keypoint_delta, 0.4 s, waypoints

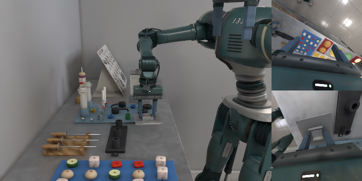R 45 394 1029, -1 100 1, -99 -1 -11, 45. L 233 47 684, 0 100 0, 28 0 -96, 110. Base. Camera 1341, 0 27 96, 100 0 0

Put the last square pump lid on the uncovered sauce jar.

R491451637495499496507500502 L500500501 B500500500
